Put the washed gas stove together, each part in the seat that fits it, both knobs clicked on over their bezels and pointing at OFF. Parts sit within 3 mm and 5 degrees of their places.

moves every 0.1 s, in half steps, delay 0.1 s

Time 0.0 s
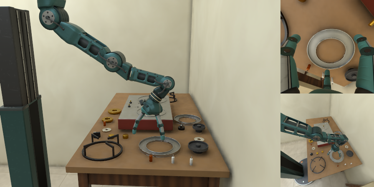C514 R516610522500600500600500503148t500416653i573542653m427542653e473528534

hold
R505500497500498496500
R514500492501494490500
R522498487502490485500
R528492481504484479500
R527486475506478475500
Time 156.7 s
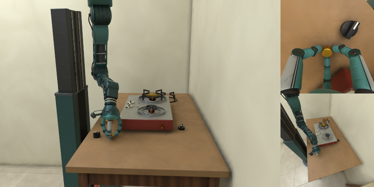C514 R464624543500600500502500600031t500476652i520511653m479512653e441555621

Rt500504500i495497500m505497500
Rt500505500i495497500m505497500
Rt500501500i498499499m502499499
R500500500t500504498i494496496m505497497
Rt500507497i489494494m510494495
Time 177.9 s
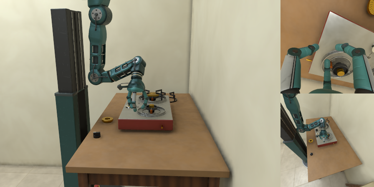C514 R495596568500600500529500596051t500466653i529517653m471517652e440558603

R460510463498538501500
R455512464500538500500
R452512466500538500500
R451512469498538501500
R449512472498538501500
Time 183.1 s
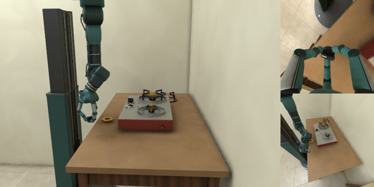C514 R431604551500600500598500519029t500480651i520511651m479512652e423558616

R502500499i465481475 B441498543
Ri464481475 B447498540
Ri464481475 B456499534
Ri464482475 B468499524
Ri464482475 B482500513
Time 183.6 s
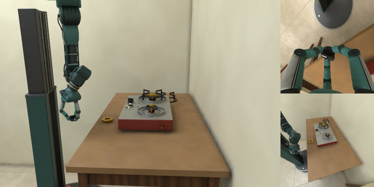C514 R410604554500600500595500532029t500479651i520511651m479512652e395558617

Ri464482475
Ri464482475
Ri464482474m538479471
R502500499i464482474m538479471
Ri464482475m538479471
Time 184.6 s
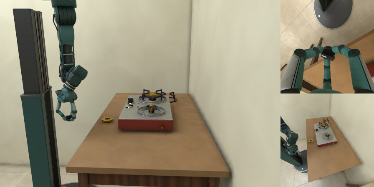C514 R409604554500600500594500534029t500479651i520511651m479512652e394558617

R500498500500498500500i464482475m538479471
R507494503500492500500i464483475m538479471
R517492509500484500500i464483475m538479471
R528490516500474500500i464483475m538479471
R539490519500468500500i464483475m538479471
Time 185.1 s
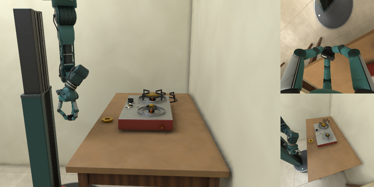C514 R411602556500600500591500541029t500479651i520511651m479512652e392558618

R544492523500464500500i464483475m538479471
R544494523502462499500i464483475m538479471
R542494524502462499500i464483475m538479471
R544494523499462498500i464483475m538479471
R543494526499462498500i464483475m538479471
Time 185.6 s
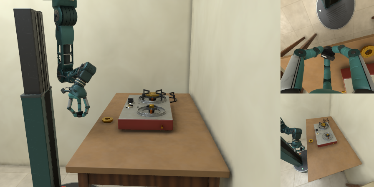C514 R423600562499600500572500569029t500479651i520511651m479512652e388557617

R543494526502464499500i464483475m538479471
R543496526502464499500t499527484i464483475m538479471
R543496526500462500500i464483475m538479470
R541496527500462500500i464483475m538479470
R540496528502462499500i464483475m538479470
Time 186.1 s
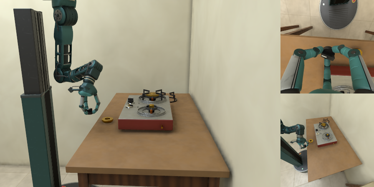C514 R434599568499600500544501590029t500479651i520511651m479512652e386557614

R540498528501462497500i464483475m538479471
R540498528501464497500i464484475m538479471
R541498529502464499500i464484475m538479471
R541496529500462500500t499526485i465485476m539479471
R538496529500462500500t499526485i465485476m539479471
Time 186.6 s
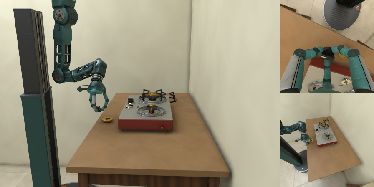C514 R446598577500600500507500600028t500480651i519511651m478513652e386557611

R538498529502464499500t499526485i465485476m539479471
R539498530502464499500t499526485i465485476m539479471
R537498531500462500500t499526485i465485476m539479470
R537498531500462500500t499526485i465485476m539479470
R537498531502462499500t499526485i465485476m539479470
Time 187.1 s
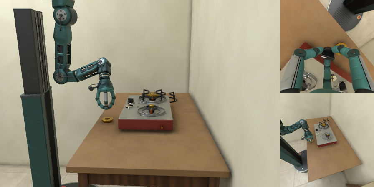C514 R455598584499600500476500597028t500480651i519511651m478513652e389558608

R536498532501464497500t499526485i465485476m539479470
R537500534501464497500t499526485i465485476m539479470
R535500535500462500500i465486476m539479470
R535500535500462500500i465486476m539479470
R534498533502462499500t499526486i465486476
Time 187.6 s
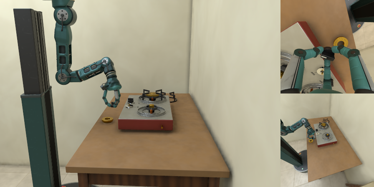C514 R465598593500600499444500583028t500480651i519511651m478513652e392558607

R534500533502462499500t499526486i465486477
R535500535500464500500t499525486i465486477
R533500536500464500500t499525486i465486477
R533500536502462499500t499525486i465486477
R532500539502462499500t499525486i465486477
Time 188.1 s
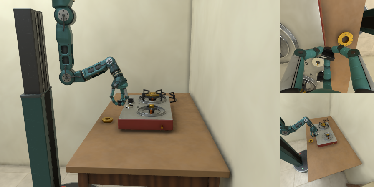C514 R474598602500600500419500559028t500480651i519511651m478513652e397558607

R532502539500462500500t499525486i465486477
R532502539500462500500t499525486i465486477
R531504537502464499500t499525486i465486477
R529504536502466499500t499525486i465487477
R522506529502472499500t499525486i465487477
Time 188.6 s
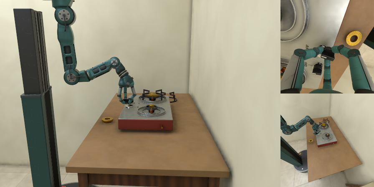C514 R483599614500600500403500525028t500480651i519511651m478513652e404558608

R515506521500480500500t499525486i465487477
R509504511500490500500t499525486i465487477m539478469
R502502503502496499500t499525486i465487477m539478469
R500500500t499525486i465487477m539478469
Rt499525486i465487477m539478469
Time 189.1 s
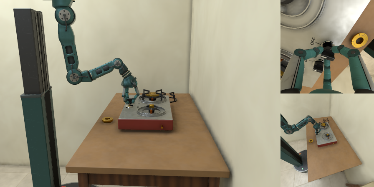C514 R486600617500600500401500515028t500480651i519511651m478513652e405558608

Rt499525486i465487477m539478469
R500504500t499525487i465487478m539478469
R499508498t499525487i465487478m539478469
R499510498t499524487i465488478m539478469
R500508500t499525487i465488478m539478469
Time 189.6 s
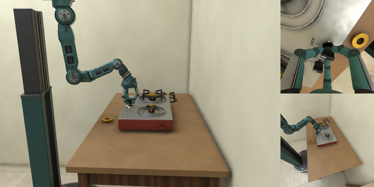C514 R486601616500600500401500515028t500480651i519511651m478513652e405558608

R500508500t499525487i465488478m539478469
R500510500t499525487i465488478m539478469
R500512500t499524487i465488478m539478469
R500514500498500501500t499524487i465488478m539478469
Rt499524487i465488478m539478469
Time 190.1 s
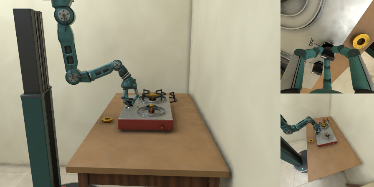C514 R485603616500600500401500515028t500480651i519511651m478513652e404558608

Rt499524487i465488478m539478469
Rt499524487i465488479m539478469
Rt499524487i465489479
R500500500t499524487i465489479
Rt499524487i465489479
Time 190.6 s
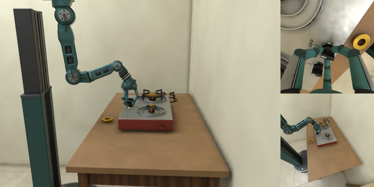C514 R485603616500600500401500515028t500480651i519511651m478513652e404558608

Rt499524487i465489479
Rt499524487i465489479
R500502500t499524487i465489479
R500506500t499524487i465489479
R500510500t499524487i465489479
R500514500t499524487i465489479
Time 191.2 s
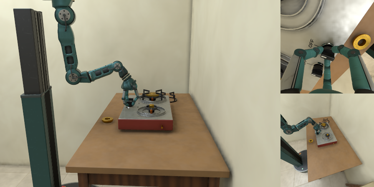C514 R486604616500600500401500515028t500480651i519511651m478513652e404558608

R500518500t499524487i465489479m539478469
R500520500t499524487i465489479m539478469
R500524500t500528483i466480474m537479474
R500528500
R500532500
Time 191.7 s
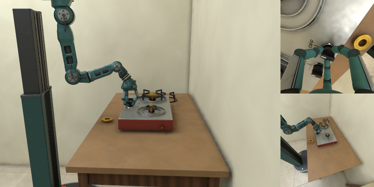C514 R486604616501600500401501515028t500481651i519511650m478513651e404558608

R505502501500500500500
R503502501499500503500
hold
hold
hold
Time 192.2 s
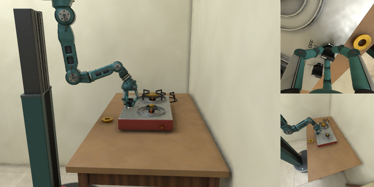C514 R486604616500600500401500515028t500481651i518511650m477513651e404558608

hold
R501502502t500522488i472484482m531482481
Rt500509496i488493495m513492495
Rt500499500i500500501m500500501
Rt500499500i501500500m499500500
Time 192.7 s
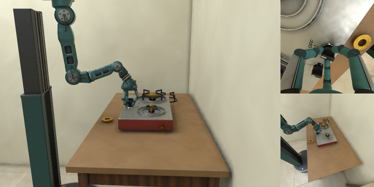C514 R485604616500600500401500515030t500479651i519511651m477513652e404558608

Rt500499500i501501500m499501500
Rt500499499i501501499m499501499
Rt500494500i504502500m496502500
Rt500490500i507504500m494503500
Rt500491501i508505501m495503501
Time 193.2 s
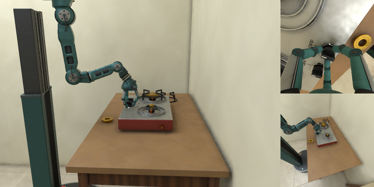C514 R486604616500600500401500515040t500473651i523513651m473516651e404558608

R498496501t500495501i508504502m498501501
R498476501i503502501m501499501
R499456498500502500500i500500501
R496450498500506500500
R488458495500514500500t500496500i502501500m497502500
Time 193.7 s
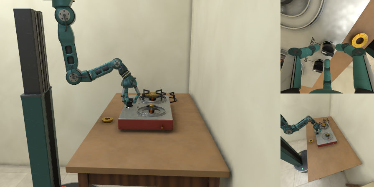C514 R485596616501600500402501518049t500468652i529517653m472516653e405558608

R477472493500524500500t500490500i507504500m492505500
R470486488499532503500t500485500i512507500m487507500
R464498486499534503500t500486500i512507500m488507500
R464506486500536500500
R464512486500538500500
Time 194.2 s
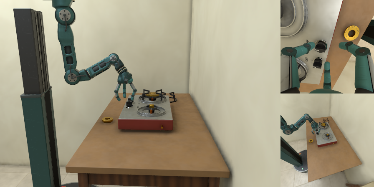C514 R477594613500600500410500544079t500452652i541524653m459524653e401558608

R464514486500538500500t500499500
R464516486500538500500
R466520485498538501500
R464524486498538501500
R464524486500538500500
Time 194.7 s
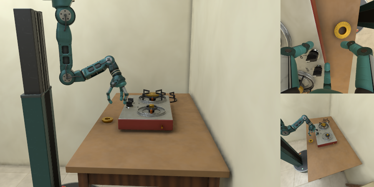C514 R468598610500600500431500572082t500451652i542524653m457525653e394558606

R463526485501538502500
R464530486501538502500
R464534486498538501500
R464538486500536500500
R464544486500536500500
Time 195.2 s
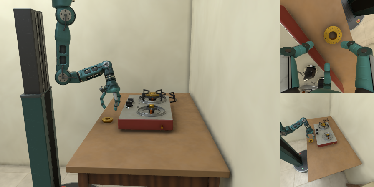C514 R458607606500600500460500592082t500451652i542524653m457525653e388558604

R465546488500536500500
R472546489500528500500
R482542492500520500500
R491526496
R497510499
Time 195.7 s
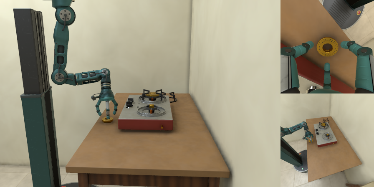C514 R452618603500600500482500598082t500451652i542524653m457525653e385557603

hold
hold
R500506500500506500500
R500514500500512500500t500503500i498499500m502499500
R500526500t500505500i496497500m504497500
